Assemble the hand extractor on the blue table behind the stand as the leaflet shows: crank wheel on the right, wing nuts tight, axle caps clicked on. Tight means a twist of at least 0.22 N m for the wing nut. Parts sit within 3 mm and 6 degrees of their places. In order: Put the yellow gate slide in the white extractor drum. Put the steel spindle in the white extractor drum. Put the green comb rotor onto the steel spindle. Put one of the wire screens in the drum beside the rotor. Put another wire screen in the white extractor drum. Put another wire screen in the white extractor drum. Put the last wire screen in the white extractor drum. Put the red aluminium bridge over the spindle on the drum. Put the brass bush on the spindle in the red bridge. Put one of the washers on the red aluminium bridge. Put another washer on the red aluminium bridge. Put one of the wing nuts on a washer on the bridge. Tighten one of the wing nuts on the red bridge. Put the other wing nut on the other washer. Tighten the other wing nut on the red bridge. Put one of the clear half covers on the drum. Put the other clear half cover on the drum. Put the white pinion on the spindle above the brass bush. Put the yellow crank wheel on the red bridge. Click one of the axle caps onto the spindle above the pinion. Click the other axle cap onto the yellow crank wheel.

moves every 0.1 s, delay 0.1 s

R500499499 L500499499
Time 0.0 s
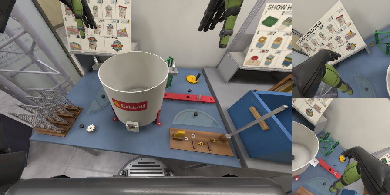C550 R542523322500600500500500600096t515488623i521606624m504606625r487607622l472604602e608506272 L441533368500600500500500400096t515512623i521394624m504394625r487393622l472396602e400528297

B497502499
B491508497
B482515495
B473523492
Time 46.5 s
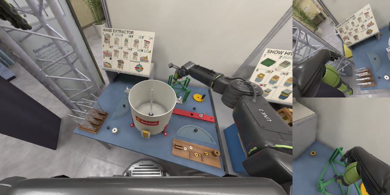C550 R556630404481598505526500597030t515516624i515577625m507543574r490540566l478539559e585567307 L409522325500600500500500400096t515512623i521394624m504394625r487393622l472396602e374530265

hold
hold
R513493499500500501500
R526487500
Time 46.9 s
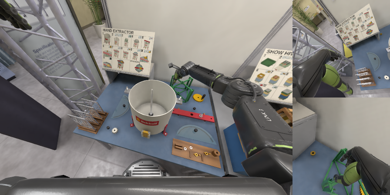C550 R556630404480598505526500597030t515516624i515577625m507543574r490540566l478539559e586566307 L409522325500600500500500400096t515512623i521394624m504394625r487393622l472396602e375530265

R537486501500499500500
R539490501
R527503500
R512515499
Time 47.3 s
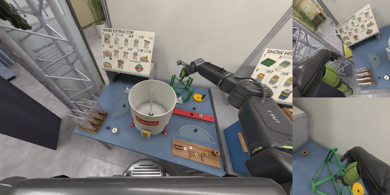C550 R570625405480598505525500597030t515516624i515577625m507543574r490540566l478539559e590565305 L410522325500600500500500400096t515512623i521394624m504394625r487393622l472396602e374530265

R503512499
R501503499
R500499499
hold
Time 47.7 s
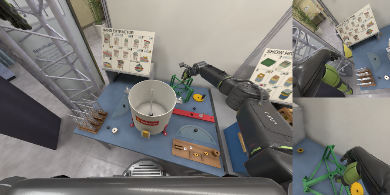C550 R573630406480598505525500597030t515516624i515577625m507543574r490540566l478539559e589568305 L409522325500600500500500400096t515512623i521394624m504394625r487393622l472396602e374530265

R501500499t500507500i500495500
R506504499500499500500
R511509500i500495500
R509513500t500504500i500495500
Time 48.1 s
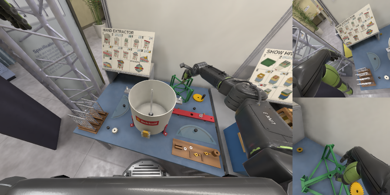C550 R575632406480598505524500597022t515522624i515573625m507543574r490540566l478539559e588569305 L409522325500600500500500400096t515512623i521394624m504394625r487393622l472396602e374530265

R503515499t500504500i500495500
R501509498t500504500i500495500
Rt500504500i500495500
Rt500505500i500495500
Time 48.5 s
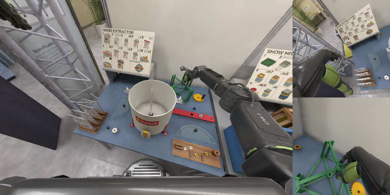C550 R576637406480598505524500597015t516526625i515567625m507543574r490540566l478539559e585572305 L409522325500600500500500400096t515512623i521394624m504394625r487393622l472396602e374530265

Rt499500500i500495500
Rt499502499i500498499
R500499499t500511497i501490497m500500499r500500499l501500499
Rt502521493i503482493m500500497r500500497l501500497
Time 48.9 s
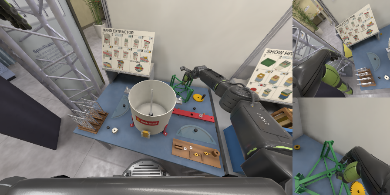C550 R576637406480598505524500597012t515527624i515564625m507543574r490540566l478539559e585572305 L409522325500600500500500400096t515512623i521394624m504394625r487393622l472396602e374530265

Rt503527491i504477491
Rt503525491i504477491m500500497r500500497l501500497
Rm500500497r500500497
Rm500500497l501501498
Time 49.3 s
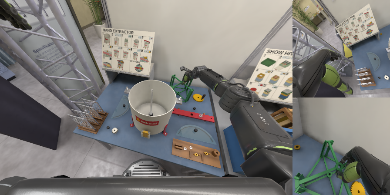C550 R576637406480598505524500597009t515530624i515563625m507544571r490540562l479539556e585572305 L409522325500600500500500400096t515512623i521394624m504394625r487393622l472396602e374530265

Rm500500497r500500497l500500498
hold
Rm500500497r500501497l500500498
hold
Rm500500497r500501498l500501499
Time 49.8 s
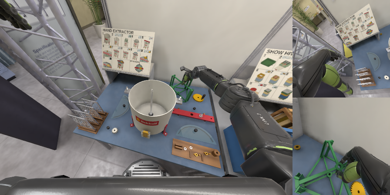C550 R576637406480598505524500597009t515530624i515563625m507544567r490540559l479539553e585572305 L409522325500600500500500400096t515512623i521394624m504394625r487393622l472396602e374530265

R500498498
hold
Rm499501499r499501499l500501499
hold
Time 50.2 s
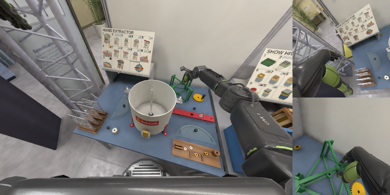C550 R576637406480598505524500597009t515530624i515563625m506544563r490542557l478541551e585572305 L409522325500600500500500400096t515512623i521394624m504394625r487393622l472396602e374530265

hold
R500495498r500501499l500501500
R500491498500499500500
R500487498500498500500
R500484498500497501500
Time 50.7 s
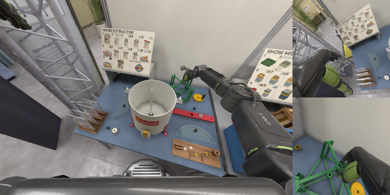C550 R576635406480598505523500597009t515530624i515563625m506545563r490543556l478542551e586571305 L409522325500600500500500400096t515512623i521394624m504394625r487393622l472396602e374530265

R500478499500496501500
R500472499500494500500
R500467498500492500500e506483501
R499462498500491500500
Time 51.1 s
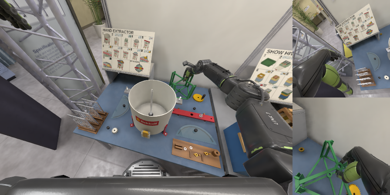C550 R576625406480598503516500599009t515530624i515563625m506545563r490543556l478542551e589568305 L409522325500600500500500400096t515512623i521394624m504394625r487393622l472396602e374530265

R499457497500490500500
R497454496499488501500
R496452495499487501500
R493450493500486500500
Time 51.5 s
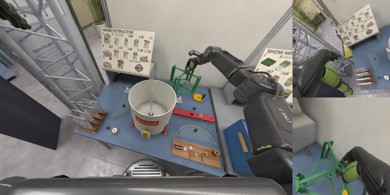C550 R575607405479598499499500600009t515530624i515563625m506545563r490543556l478542551e591560305 L409522325500600500500500400096t515512623i521394624m504394625r487393622l472396602e374530265

R491449490500486500500
R488449488500485501500
R485452485500485501500
R482455482499485500500e497478499
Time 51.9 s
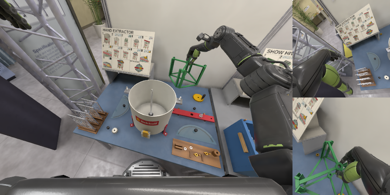C550 R570585401480598496477500597009t515530624i515563625m506545563r490543556l478542551e591551305 L409522325500600500500500400096t515512623i521394624m504394625r487393622l472396602e374530265

R479458479499486500500e500480497
R476461476500485501500e502485498
R474465474500485501500e503488496
R471468472500485500500
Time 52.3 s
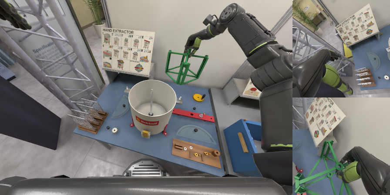C550 R560568391481598491455500589009t515530624i515563625m506545563r490543556l478542551e593543304 L409522325500600500500500400096t515512623i521394624m504394625r487393622l472396602e374530265

R468471470499485500500
R467474468499485501500
R465477467500486501500
R465478466500486501500
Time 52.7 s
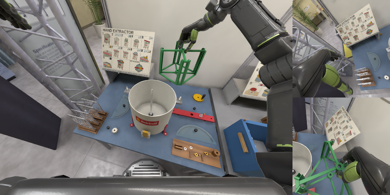C550 R546556378484598487436500577009t515530624i515563625m506545563r490543556l478542551e595539302 L409522325500600500500500400096t515512623i521394624m504394625r487393622l472396602e374530265

R464479465499485500500e495492501
R463481465499485500500e492491503
R463483465500485501500e492493503
R464484465500485501500
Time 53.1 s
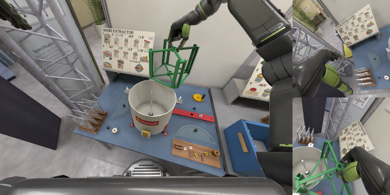C550 R530549363488598484420500560009t515530624i515563625m506545563r490543556l478542551e594536302 L409522325500600500500500400096t515512623i521394624m504394625r487393622l472396602e374530265

R466487467499486501500
R469490470499487501500
R472491472500488500500
R474491474500489500500
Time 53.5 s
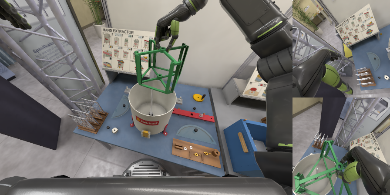C550 R515544349491598481409500542009t515530624i515563625m506545563r490543556l478542551e590534304 L409522325500600500500500400096t515512623i521394624m504394625r487393622l472396602e375530265

R478495477500491501500
R484501482500493501500t504523492
R489502487499495500500e495499502
R492499490499496500500
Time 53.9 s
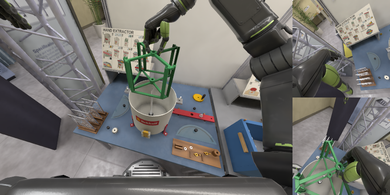C550 R505543340494598480404500529009t516530624i515563625m506545563r490543556l478542551e585534306 L410522325500600500500500400096t515512623i521394624m504394625r487393622l472396602e375530265

R494499492500497500500
R496502494500498500500
R498502496
hold
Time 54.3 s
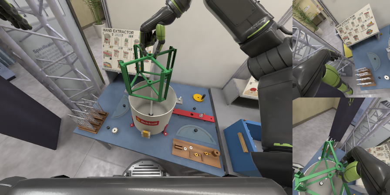C550 R503544338495598479403501526009t516530624i515563625m506545563r490543556l478542551e584534307 L410522325500600500500500400096t515512623i521394624m504394625r487393622l472396602e375530265

hold
R502498499
hold
hold
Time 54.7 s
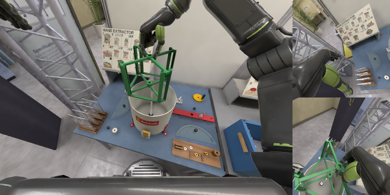C550 R503545337495598479403501526009t516530624i515563625m506545563r490543556l478542551e584534307 L410522325500600500500500400096t515512623i521394624m504394625r487393622l472396602e375530265

R502498499
R502499499
R502499499
hold
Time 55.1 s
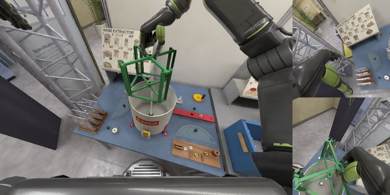C550 R503545338495598479403501526009t516530624i515563625m506545563r490543556l478542551e584534307 L410522325500600500500500400096t515512623i521394624m504394625r487393622l472396602e375530265

hold
hold
R502499498501499501500
R503499498
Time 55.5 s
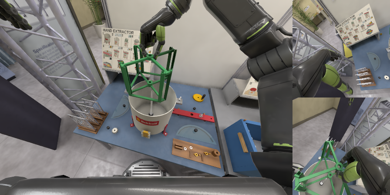C550 R503545338495598480403500526009t516530624i515563625m506545563r490543556l478542551e584534307 L410522325500600500500500400096t515512623i521394624m504394625r487393622l472396602e375530265

R504500497500499500500t501523492
R504501497500498500500
R505502497501497501500
R505502497
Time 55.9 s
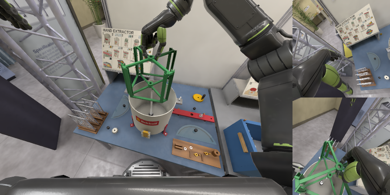C550 R505546337495598480403499523009t515530624i515563625m506545563r490543556l478542551e586536306 L410522325500600500500500400096t515512623i521394624m504394625r487393622l472396602e375530265

R505502496500498500500
R505501496501497500500
R505501496
R504501497500499501500
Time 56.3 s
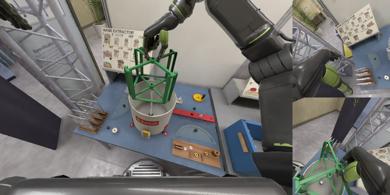C550 R506547336495598481402499520009t515530624i515563625m506545563r490543556l478542551e587537306 L410522325500600500500500400096t515512623i521394624m504394625r487393622l472396602e375530265

R503500498500499501500
R502500498
R502500498
R502501498
